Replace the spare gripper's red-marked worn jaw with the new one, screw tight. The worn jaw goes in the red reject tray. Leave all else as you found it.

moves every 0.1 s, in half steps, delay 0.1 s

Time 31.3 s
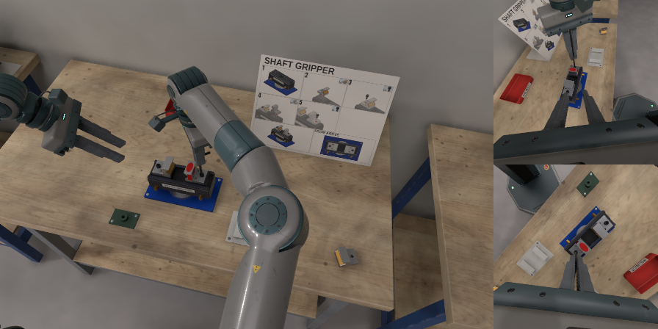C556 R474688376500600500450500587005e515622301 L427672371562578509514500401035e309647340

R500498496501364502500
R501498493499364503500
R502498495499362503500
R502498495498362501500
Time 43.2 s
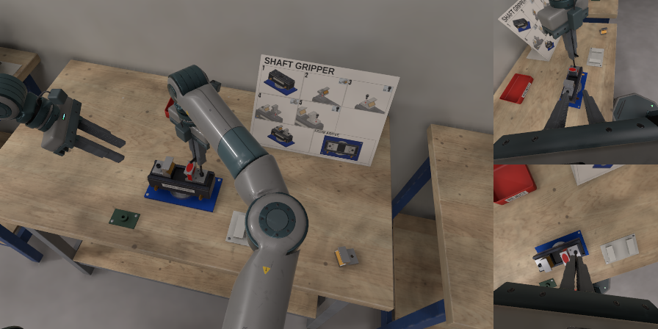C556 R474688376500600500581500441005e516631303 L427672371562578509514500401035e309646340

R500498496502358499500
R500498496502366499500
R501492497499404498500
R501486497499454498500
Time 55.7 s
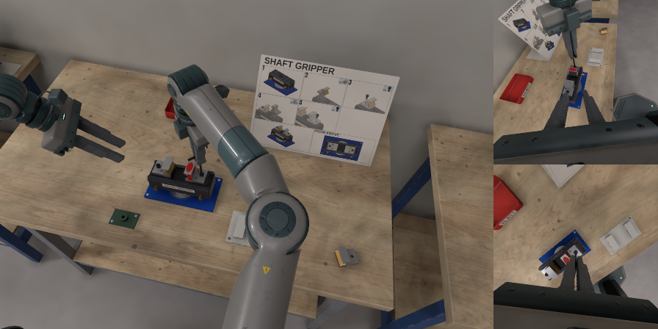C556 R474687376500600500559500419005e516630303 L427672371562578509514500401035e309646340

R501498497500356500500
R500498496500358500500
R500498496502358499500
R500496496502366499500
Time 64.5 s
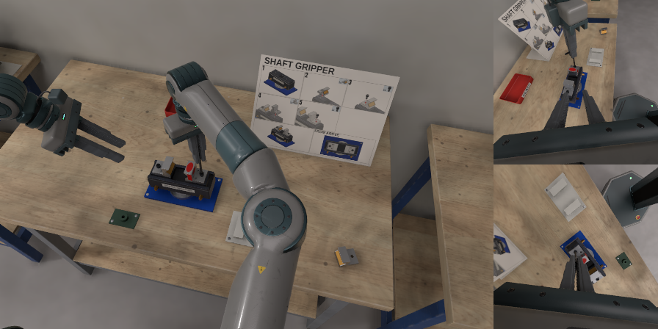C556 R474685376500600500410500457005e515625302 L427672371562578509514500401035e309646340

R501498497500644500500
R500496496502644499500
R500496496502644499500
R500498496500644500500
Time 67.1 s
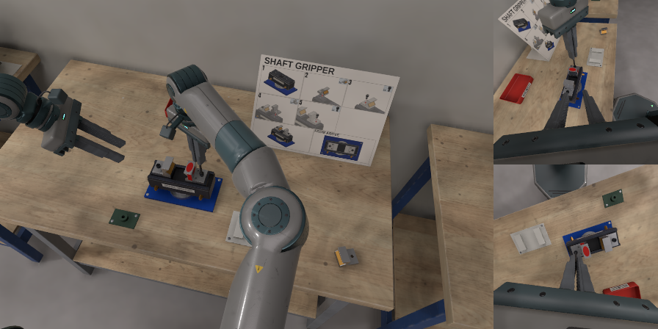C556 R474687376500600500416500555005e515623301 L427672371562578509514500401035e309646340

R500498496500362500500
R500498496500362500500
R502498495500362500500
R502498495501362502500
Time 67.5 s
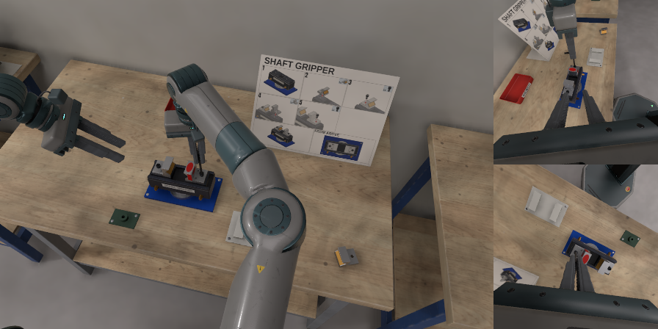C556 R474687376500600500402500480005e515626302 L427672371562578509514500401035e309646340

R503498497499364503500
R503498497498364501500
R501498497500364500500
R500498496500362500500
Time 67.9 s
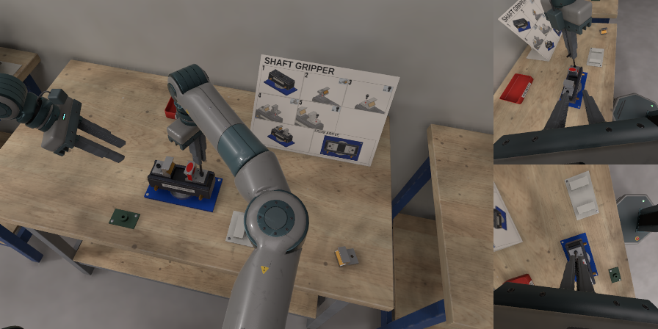C556 R474687376499600500445499417005e516628302 L427672371562578509514500401035e309646340

R500498496500362500500
R500498496500362500500
R500498496500362500500
R500498496500362500500
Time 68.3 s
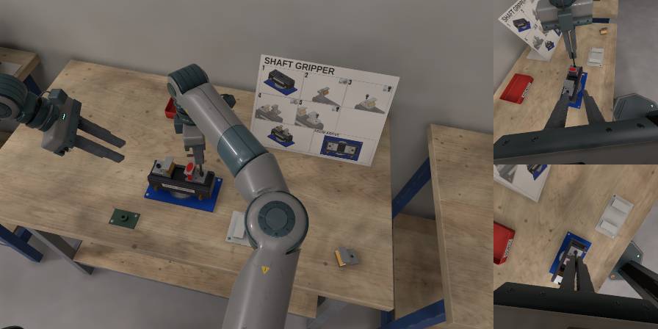C556 R474687376500600500519500402005e516629303 L427672371562578509514500401035e309646340

R501498497500362500500
R501498497500364500500
R501498497500370500500
R500498496500406500500
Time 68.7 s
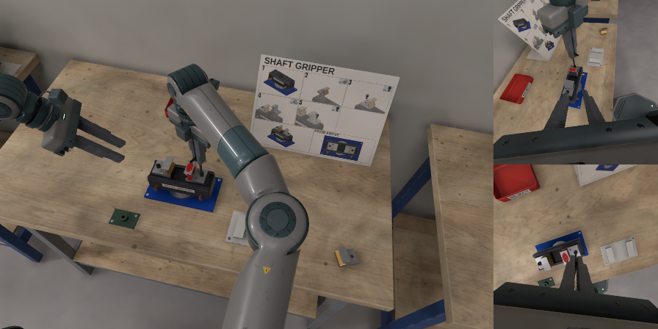C556 R474687376500600500583500444005e516631303 L427672371562578509514500401035e309646340

hold
hold
R500498496500494500500
hold
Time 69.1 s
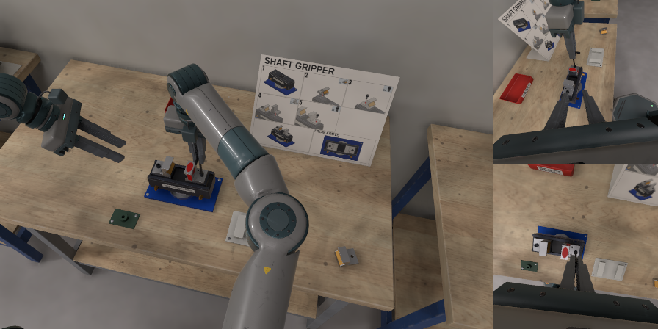C556 R474687376500600500598500482005e516631303 L427672371562578509514500401035e309646340

hold
hold
R501484497 L519504498501508506500
R503466497 L537510499504516514497
R505444496 L563520503507526525500
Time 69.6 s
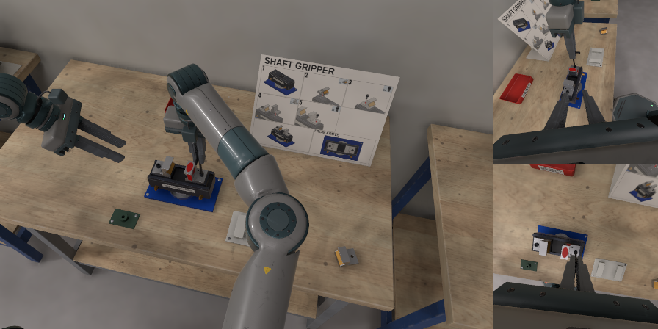C556 R474687376500600500598500483005e516631303 L427672371562578508513500401035e310646340

R514432492501502502500 L580526504508534534496
R540432482504508505500 L592530506510538537500e643470597
R570442471508514508500 L595532507509540540500
R601458460510520513500 L595530507511542539500
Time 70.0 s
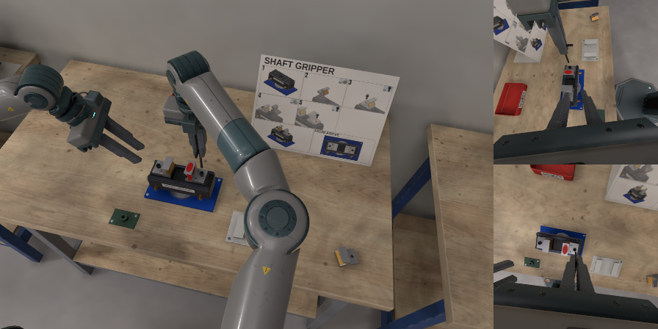C556 R475677376499600501598501481005e517626302 L439676372549587501495504400029e327643354

R617474453512522517500e642500440 L595530507511542539496
R624488450512524517500e647510427 L595530507511542539500
R626492449512526517500 L594530509511540539500
R626494449512526517500 L592530510511540539500
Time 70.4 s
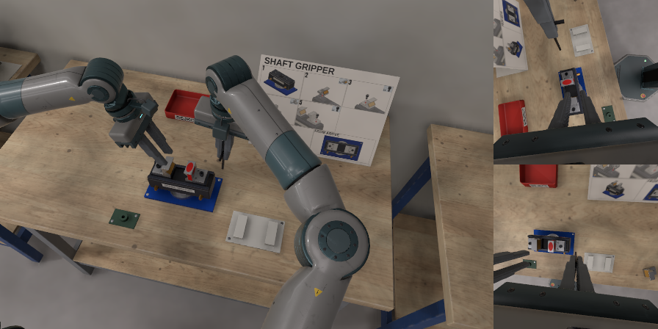C556 R493672369492599508595510470005e539625291 L455682374529596497470506405025e354638365

R627494451512526519500 L588532512511540539497
R629494450512526519500 L576538508510534533500
R629496450512526517500 L559542505507528525500
R629494450512526517500 L536540502
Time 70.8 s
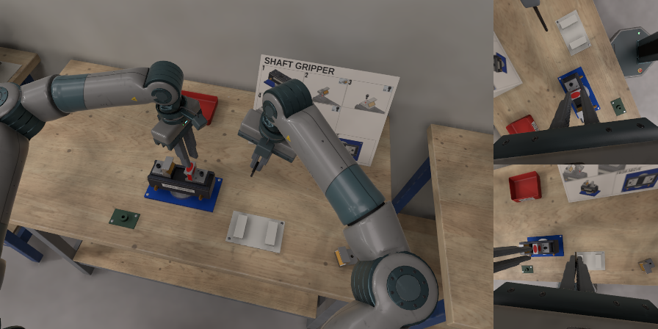C556 R514672361485597517588522458005e561628276 L469687376507600498448502414022e381635369

R627494451512526517500 L515530500503508507500
R628494453514526516500 L503520501
R628492453514526516500 L500512500
R630492452514526516500e564530396
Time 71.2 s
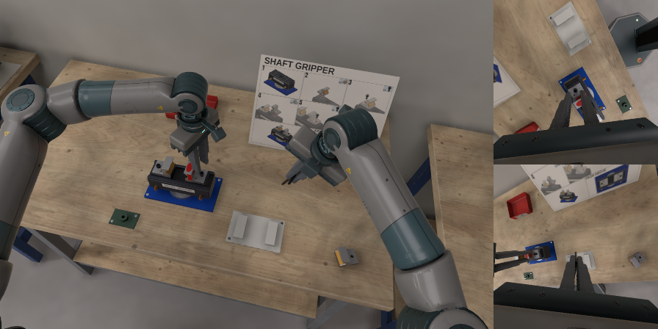C556 R535671353479594527578533447005e576634259 L474693376500600500442499418022e390637369

R630494452512526517500e554528400
R630494452512526517500e547528403
R630494454514526516500e540530408
R630492454514526516500e534530413
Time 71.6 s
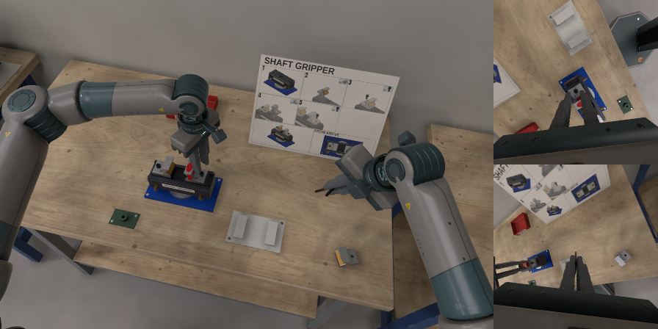C556 R557670345475589538566544439005e586639241 L474694376500600500442500418022e390637369

R627492455514526516500e528526420
R611492460512522512500
R588494466509518511500
R554496479
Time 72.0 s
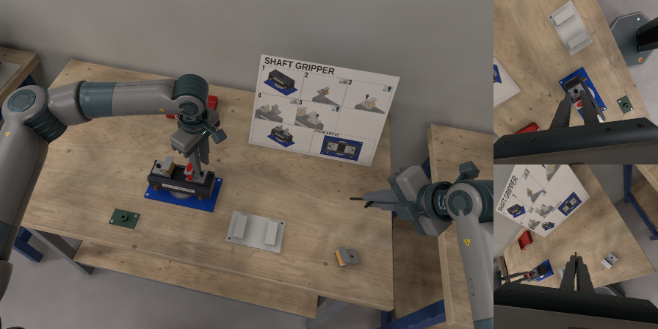C556 R578669338473583548552555435005e591643226 L474694376500600500442500418022e390637370

hold
hold
hold
hold
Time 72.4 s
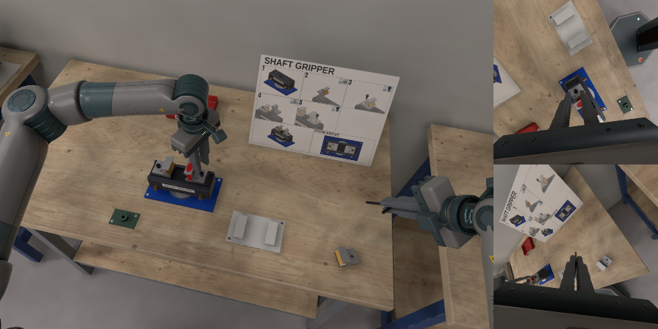C556 R585669335473581551548558434005e592644222 L474694376500600500442500418022e390637370

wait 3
R496498500 L496500500
R494496501 L494500501
hold
L495498498
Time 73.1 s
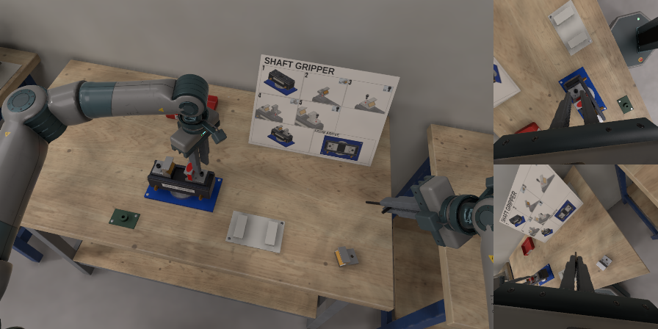C556 R585669335473582551548557434005e592644222 L474694376500600500442500418022e389637370

hold
R497498499
hold
L497510499
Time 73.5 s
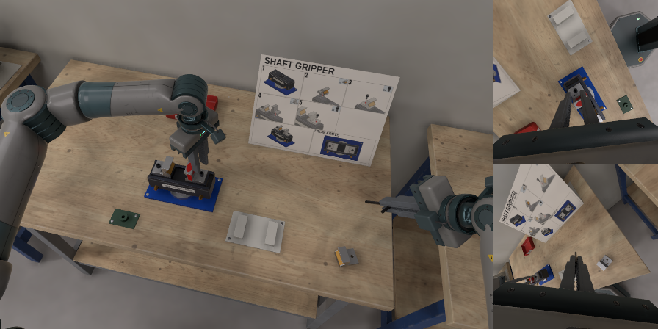C556 R584669336473582551548557434005e592644222 L474694376500600500442500418022e389637370

L497540499
L496562500
L496564500
L497546499
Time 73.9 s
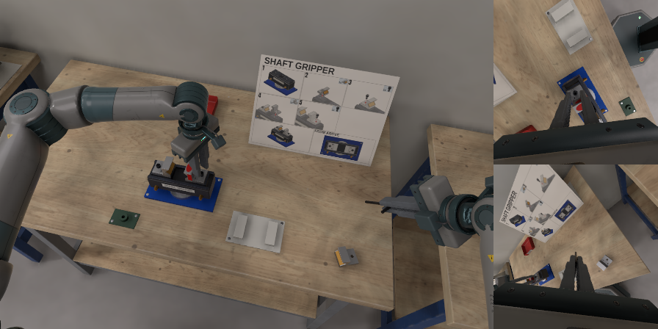C556 R584669336473582551548557434005e592644222 L473701376500600500442500418022e389640370

L497526499
hold
hold
hold
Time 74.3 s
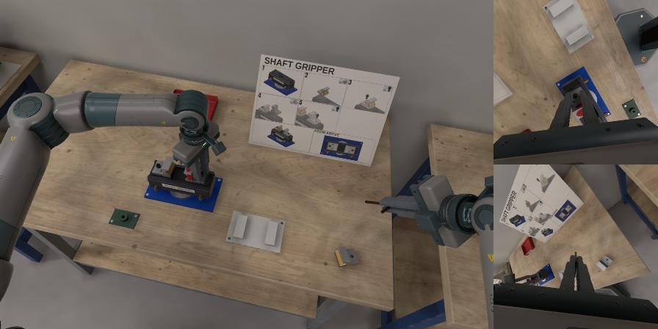C556 R584669336473582551548557434005e592644222 L473706376500600500442500418022e389643370

L497498499499500498478
hold
hold
hold
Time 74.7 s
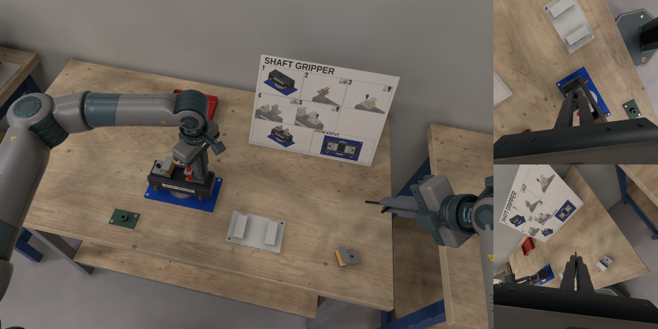C556 R584669336473582551548557434005e592644222 L473706376500600500442500418012e388644370

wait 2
L497498497500456500500
L497498497500412500500e506492499
L497498499500378500500
L497496499500372500500
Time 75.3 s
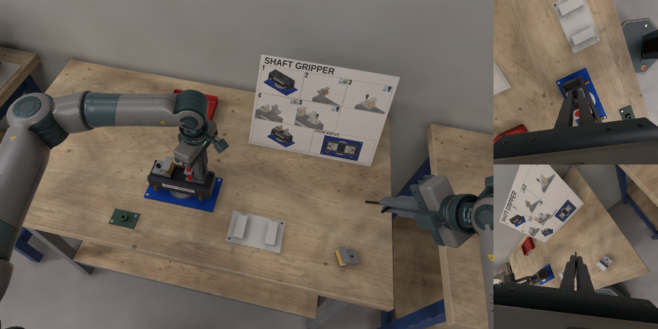C556 R584669336473582551548557434005e592644222 L473706376500600500459500409012e388643370

L497484499500406500500
L497468499500446500500
L497450499
L497434499
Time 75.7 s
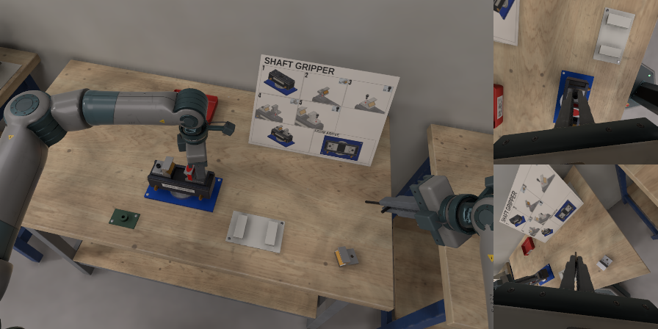C556 R584669336473582551548557434005e592644222 L473704376500600500516500401012e388641370

L492426497
L483426492500498500500
L454434481500494500500
L424448470500488500500
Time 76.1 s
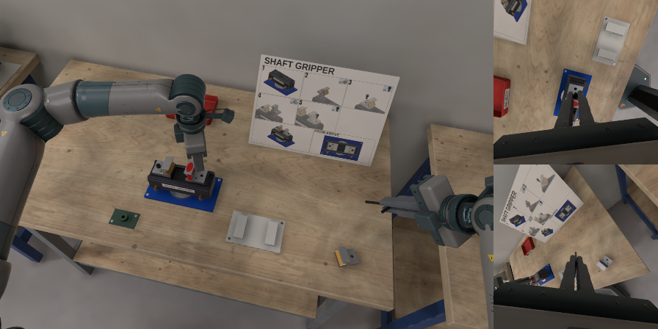C556 R584669336473582551548558434005e592644222 L473693376500600500519500402012e388636369

L396474462500484500500
L383500457500482500500e393502490
L380528456498480501500e390516487
L384544455498480501500e388526484
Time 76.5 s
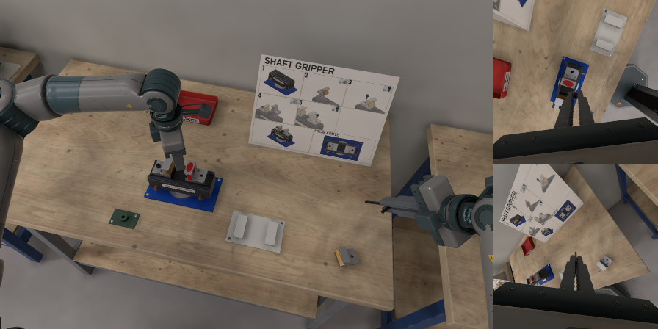C556 R584669336473582551548558434005e592644222 L459687371501600501526501404012e374633368

L389558455498480501500e395534480
L391566456498480501500e396538476
L394572457498480501500
L395574459498480501500
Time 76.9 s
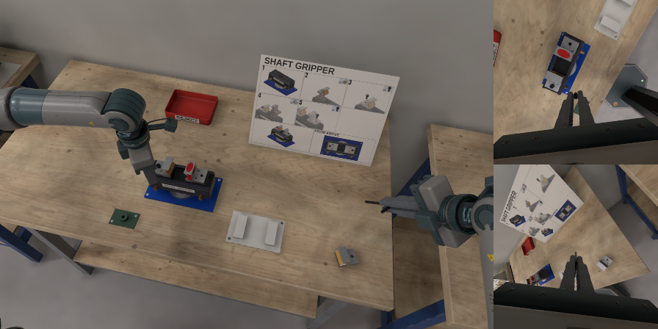C556 R584669336473582551548558434005e592645222 L440696365501600501537500407012e355637366

L396574458498480501500
L400574461498480501500
L416572467498484501500
L437566475501488502500
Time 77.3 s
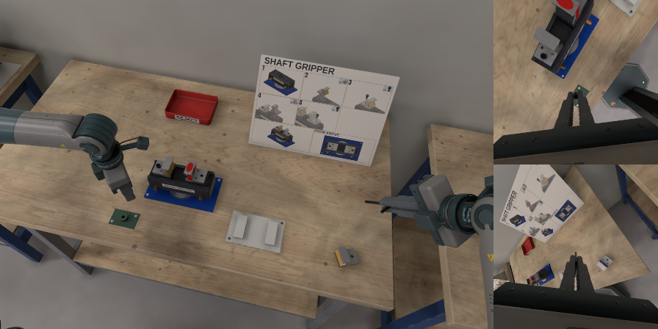C556 R584669336473582551548557434005e592645222 L423708358500600500548500412012e338645360

L462554484
L483538492500496500500
L494524496
L499514498
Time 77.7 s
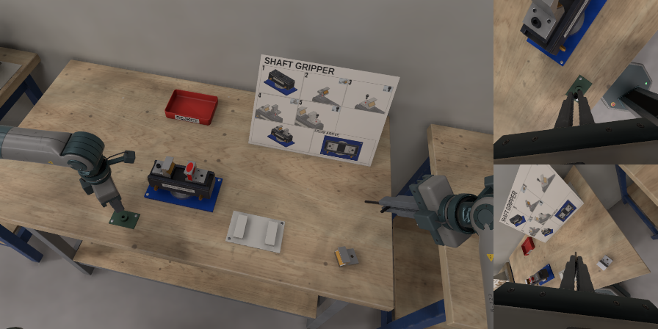C556 R584669336473582551548557434005e592645222 L415718355500600500552500415012e330650356

hold
hold
hold
hold
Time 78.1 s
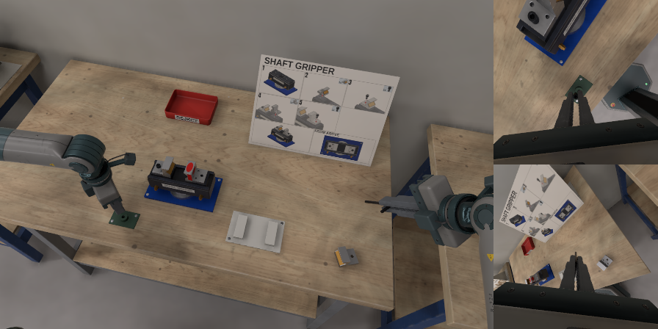C556 R584669336473582551548557434005e592645222 L415720355500600500553500415012e330650356

hold
hold
hold
L501498497
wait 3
L501520488
L503538481502500499500e504510505
L503546481
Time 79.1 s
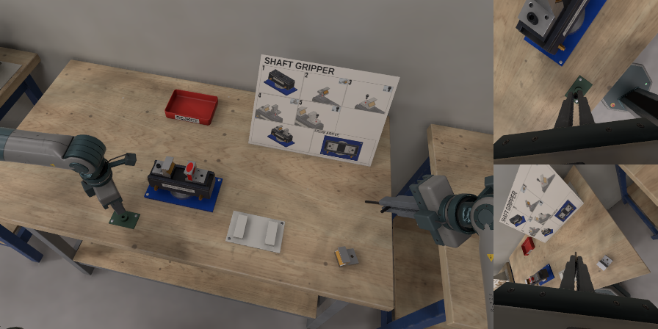C556 R584669336473582551548557434005e592645222 L415721355500600500553500415012e330651356

L501538488
L500524496
hold
hold
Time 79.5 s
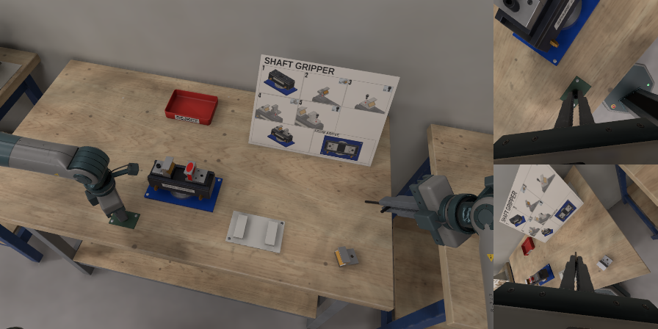C556 R584669336473582551548557434005e592644222 L416727353500600500553500415012e331653356

hold
hold
L499498498500500500513
hold
hold
